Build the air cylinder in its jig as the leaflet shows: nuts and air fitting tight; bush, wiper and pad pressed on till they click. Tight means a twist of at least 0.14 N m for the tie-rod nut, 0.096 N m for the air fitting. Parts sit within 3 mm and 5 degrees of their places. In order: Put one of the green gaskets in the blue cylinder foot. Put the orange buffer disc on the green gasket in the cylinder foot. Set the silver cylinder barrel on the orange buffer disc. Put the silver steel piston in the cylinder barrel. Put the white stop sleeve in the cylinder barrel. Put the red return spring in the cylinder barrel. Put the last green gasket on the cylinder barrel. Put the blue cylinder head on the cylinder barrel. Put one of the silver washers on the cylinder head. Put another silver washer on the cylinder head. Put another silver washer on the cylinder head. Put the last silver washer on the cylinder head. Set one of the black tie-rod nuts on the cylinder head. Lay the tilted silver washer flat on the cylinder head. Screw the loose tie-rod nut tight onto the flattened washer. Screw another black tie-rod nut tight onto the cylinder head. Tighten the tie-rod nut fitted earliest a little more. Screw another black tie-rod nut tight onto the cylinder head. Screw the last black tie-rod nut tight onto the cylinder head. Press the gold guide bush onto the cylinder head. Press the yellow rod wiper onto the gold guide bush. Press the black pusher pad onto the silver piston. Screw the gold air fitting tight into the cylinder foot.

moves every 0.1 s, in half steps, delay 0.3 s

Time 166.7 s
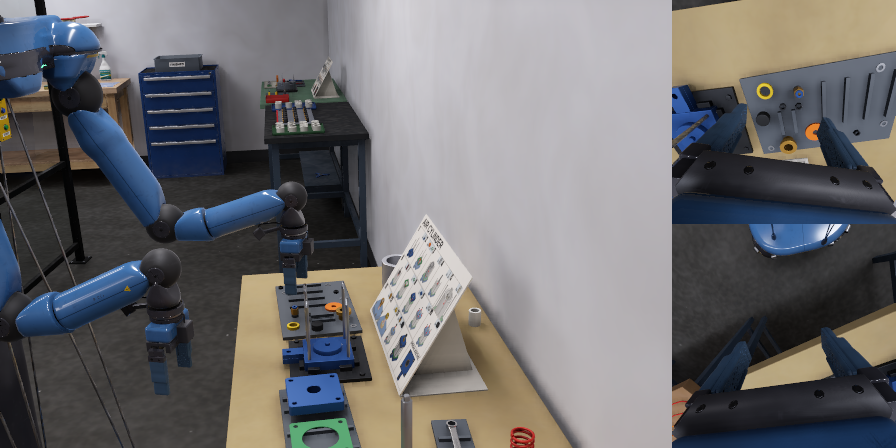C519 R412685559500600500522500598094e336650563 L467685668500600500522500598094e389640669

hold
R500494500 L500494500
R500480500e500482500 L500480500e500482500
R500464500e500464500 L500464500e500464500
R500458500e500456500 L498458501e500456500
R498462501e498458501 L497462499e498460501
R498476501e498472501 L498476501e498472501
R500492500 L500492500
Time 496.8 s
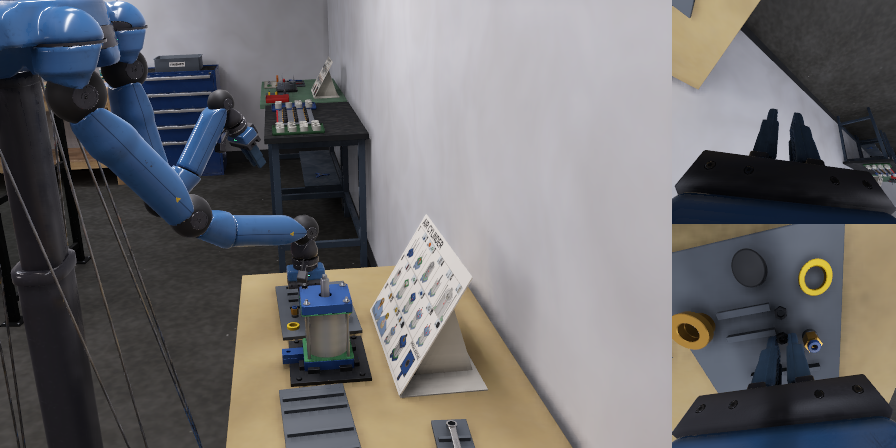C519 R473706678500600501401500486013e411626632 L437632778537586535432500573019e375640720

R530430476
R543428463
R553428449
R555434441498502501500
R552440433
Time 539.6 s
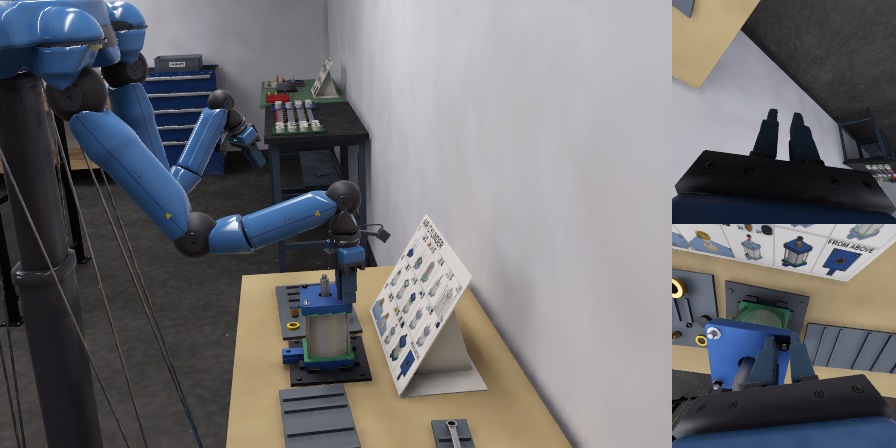C519 R498669610500600500543500410019e420626605 L437632778537586535432499573019e375640720

R500498500500394500500
R500500500500392500500
R500500500500390500500
R500500500501390502500
R500500500501390502500
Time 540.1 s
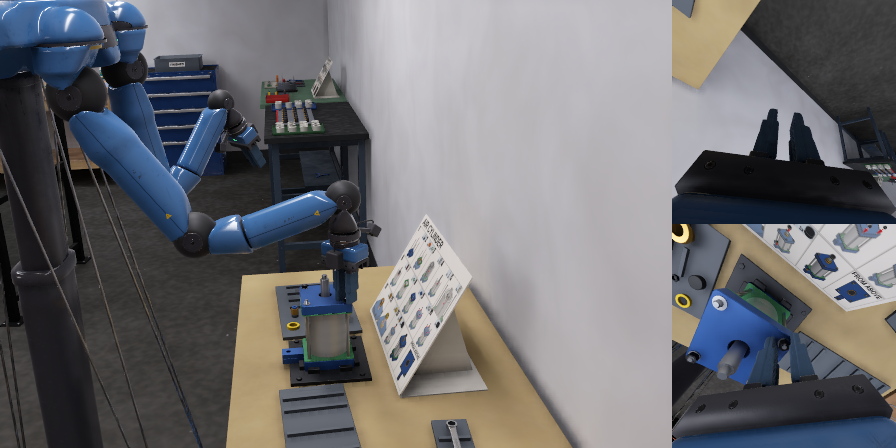C519 R498669610500600499589500455019e420626605 L437632778537586535432499573019e375640720

R500498500500390500500
R500498500500390500500
R500500500500390500500
R500500500500390500500
R497500499500390500500
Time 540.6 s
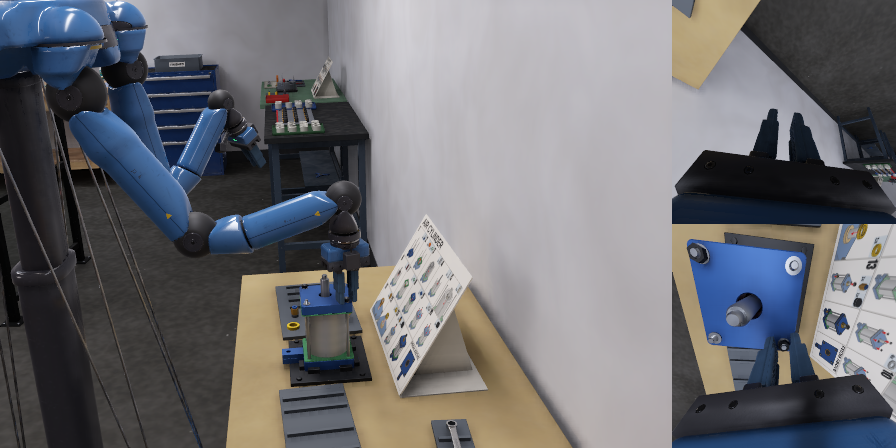C519 R498669610500600500583500555019e420626605 L437632778537586535432499573019e375640720

R497498499498392501500
R500498500498390501500
R500500500500390500500
R500500500501392502500
R500500500501390502500
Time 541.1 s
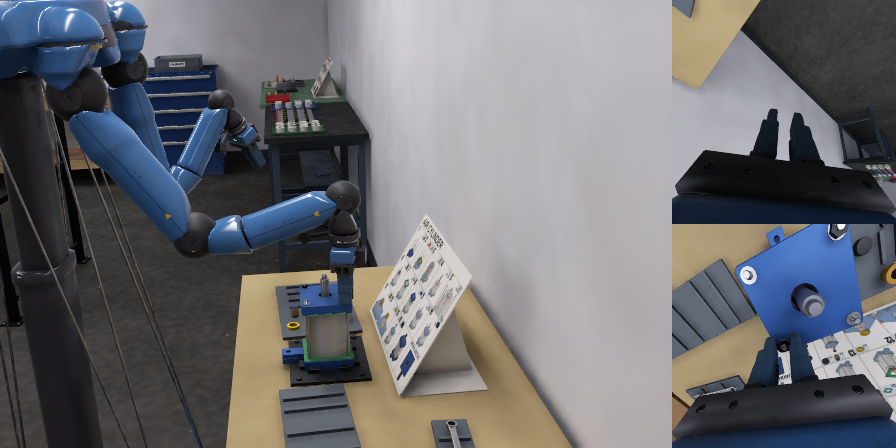C519 R498669610500600499505501600019e420626605 L437632778537586535432499573019e375640720

R500500500500390500500
R500500500500390500500
R500498500500398500500
R500498500500438500500
R500500500500478500500
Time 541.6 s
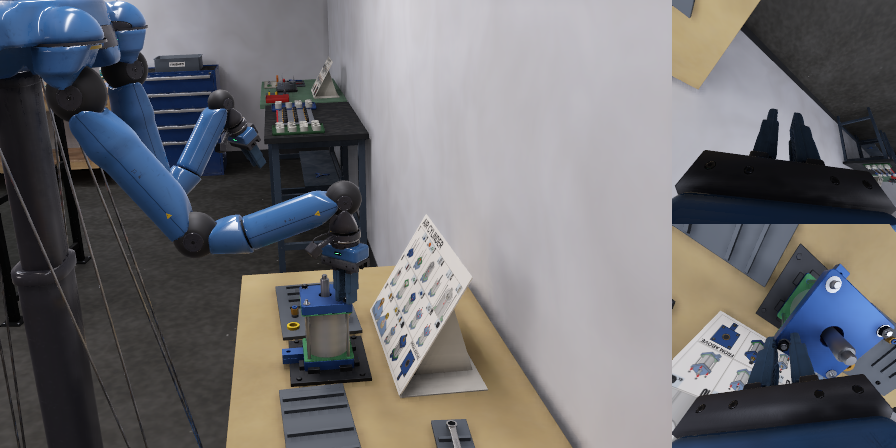C519 R498669610500600500411500545019e420626605 L437632778537586535432499573019e375640720

hold
hold
R499498498500502500481
hold
R498500501500500500500
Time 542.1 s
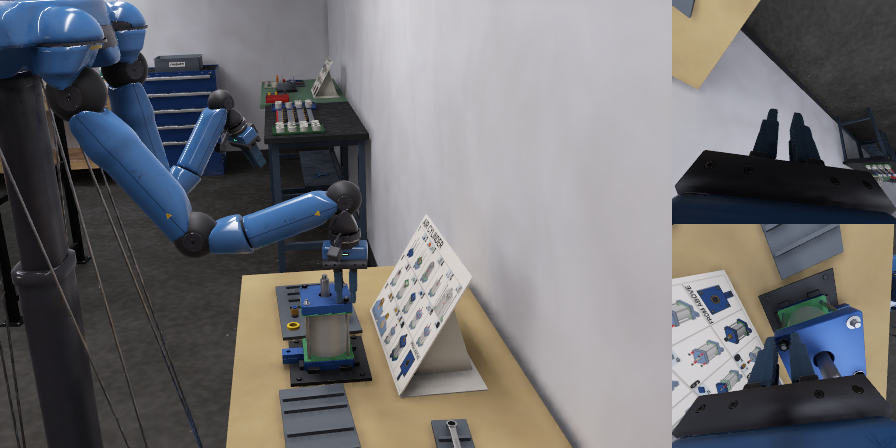C519 R498669610500600500400500507019e420626605 L437632778537586535432500573019e375640720

hold
R498500501
hold
R498500501500506500500
R498500501500540500500
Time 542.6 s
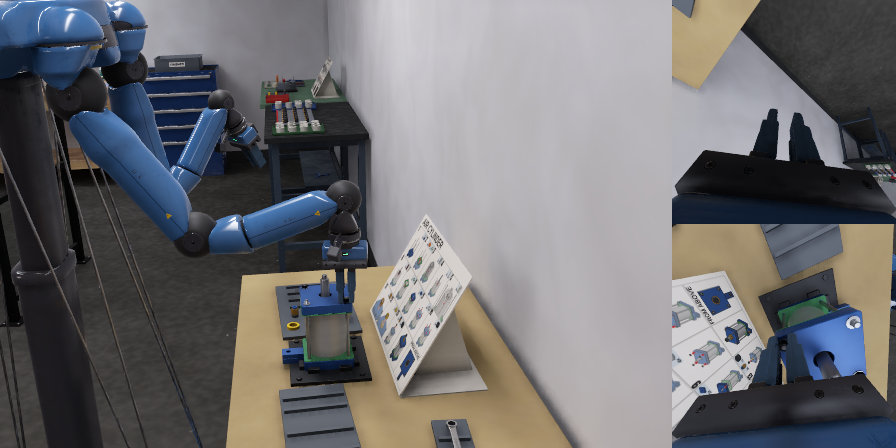C519 R498669610500600500400500508012e420626605 L437632778537586535432499573019e375640720

R498500501500578500500
R498500501499594498500
R498500501499590498500
R500500500500556500500
hold
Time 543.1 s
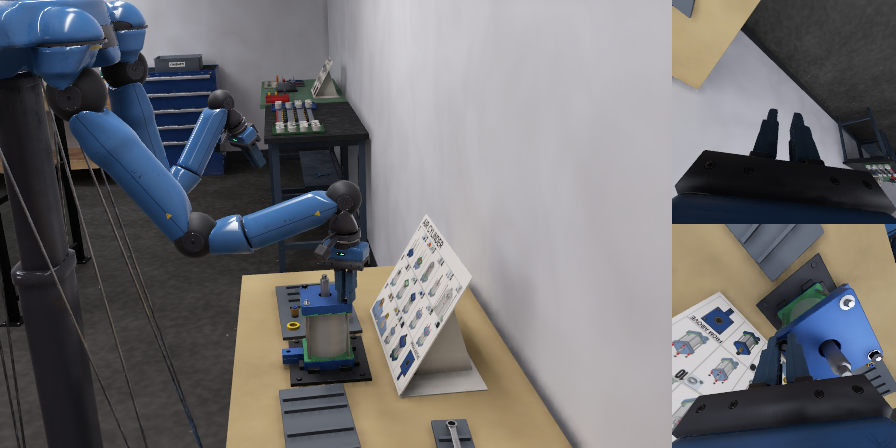C519 R498669610500600500416500554012e420626605 L437632778537586535432499573019e375640720

hold
R500500500500500500500
R500500500500508500500
R500500500500540500500
R500500500500576500500
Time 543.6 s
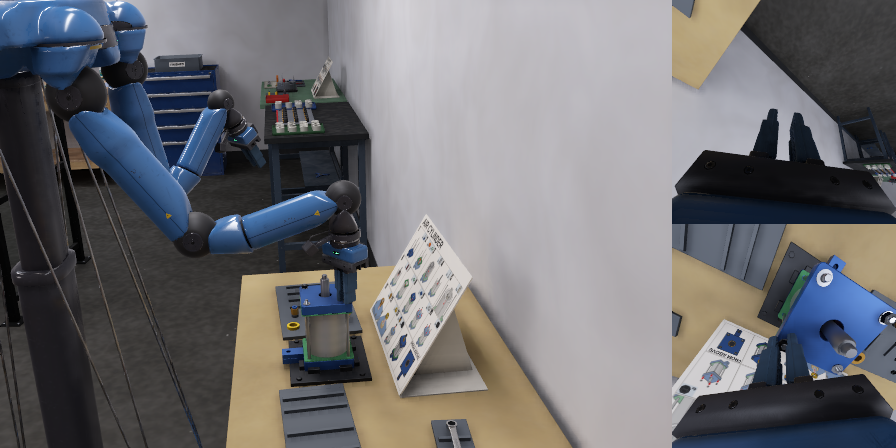C519 R498669610500600499431500573012e420626605 L437632778537586535432500573019e375640720

R500500500500594500500
R500500500500590500500
R500500500500556500500
hold
hold
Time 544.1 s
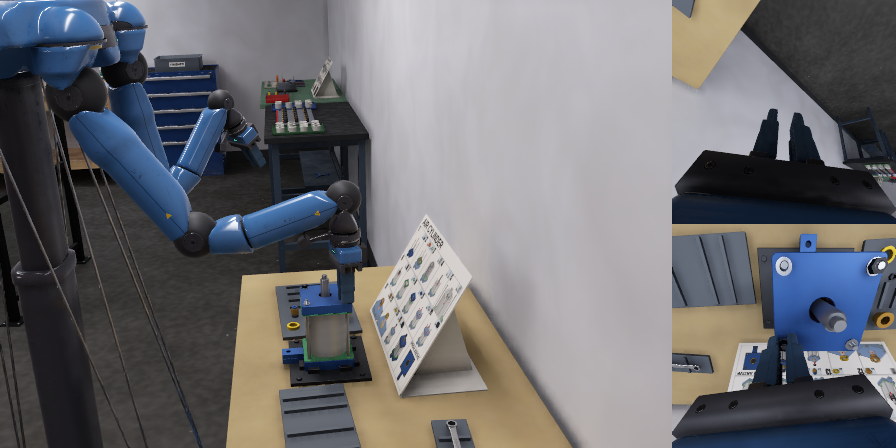C519 R498669610500600500482500598012e420626605 L437632778537586535432500573019e375640720

hold
R500500500499528498500
R500500500499554498500
R500500500500564500500
R500500500500560500500
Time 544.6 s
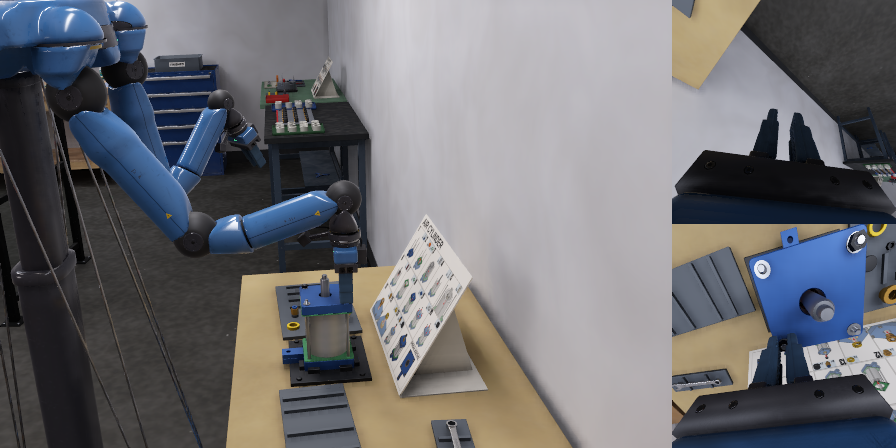C519 R498669610500600500500500600012e420626605 L437632778537586535432500573019e375640720

R500500500500538500500
hold
hold
R500500500500504500500
R500500500500504500514
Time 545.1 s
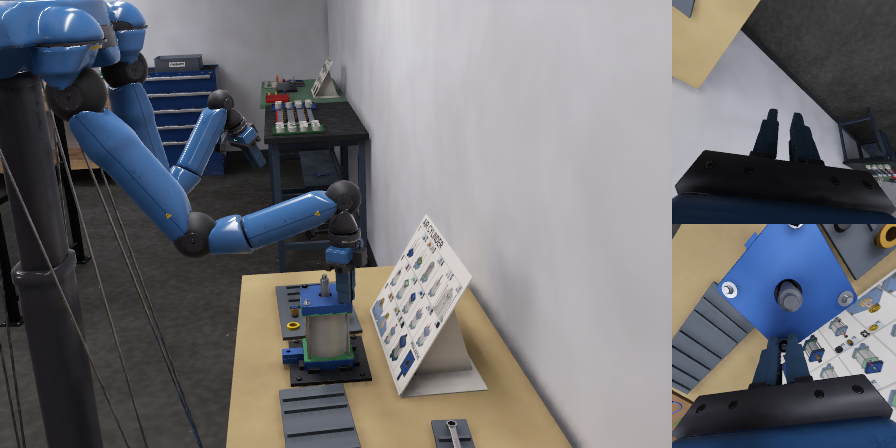C519 R498669610500600500543500590012e420626605 L437632778537586535432500573019e375640720

R500500500500502500507
hold
hold
R500496500
R500478500499502498500
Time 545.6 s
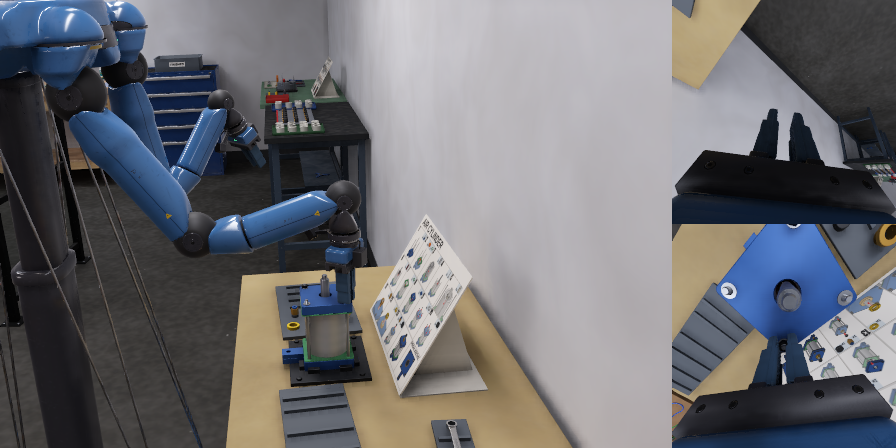C519 R498669610500600500544500590018e420626605 L437632778537586535432500573019e375640720

R500460500500500496500
R500452500500500496500
R500456500500500496500
R500472500501500497500
hold
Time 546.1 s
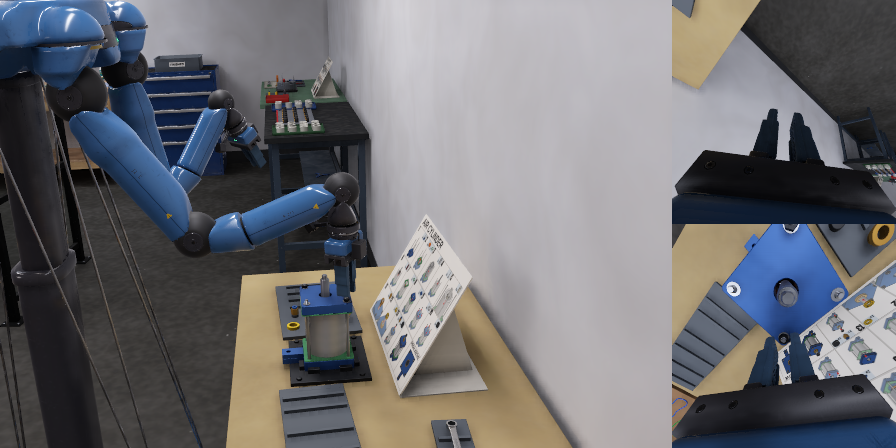C519 R498662610502600499545499589019e420626605 L437632778537586535432499573019e375640720

hold
hold
hold
R490494485498500494500 L506504477
R478486466497502488500 L512510449498500501500
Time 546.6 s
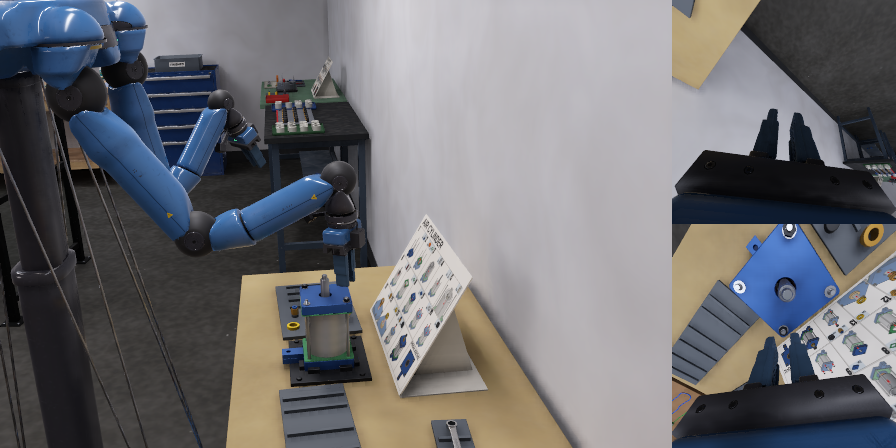C519 R498658610503600500545499589019e421626605 L437632778537586535432499573019e375640720

R462478446495504482500 L518514424498500504500
R453472431493504478500 L520516406497502502500
R447472422491504479500 L523518397497502502500
R443470420488506482500 L526520397494502502500
R444468422487508484500 L529520398493502500500
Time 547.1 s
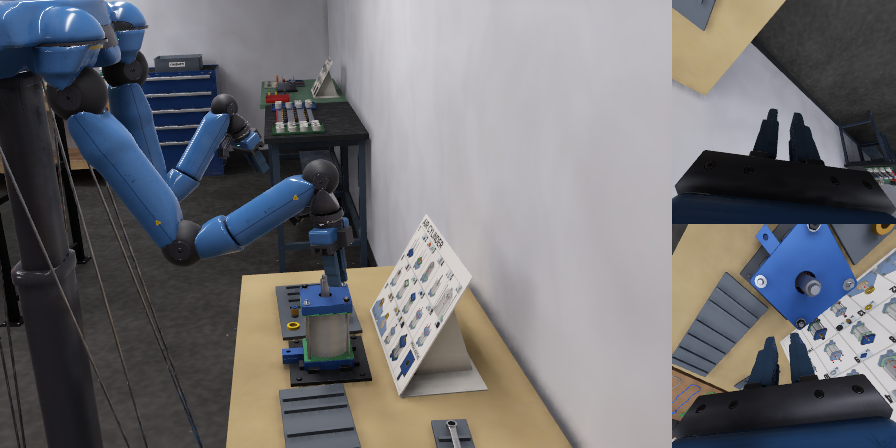C519 R492655601514599497546496589019e414630603 L441635766536587534432499573019e373640716

R445470423487508487500 L529522398493504500500
R444470422486508490500 L529522398490504499500
R443470420486508490500 L528522396487504499500
R442470421489508490500 L529520393487504499500
R442468421490508492500 L527520392486504500500
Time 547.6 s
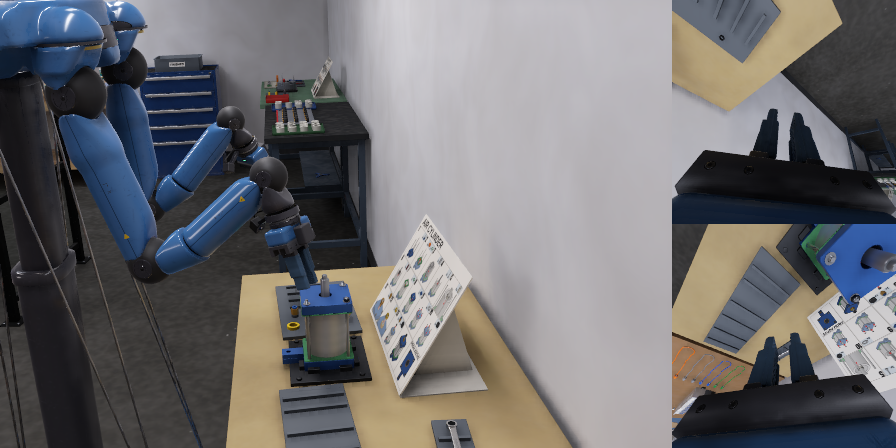C519 R477646579530594485551497586019e397637598 L448640737536589529434502575019e368641710

R442468421490508492500 L529520393484506501500
R443470423492508491500 L529522393485506503500
R445470423492506491500 L529522393484504505500
R449472428493504493500 L529520393483504506500
R459478443496504493500 L527520394484504508500
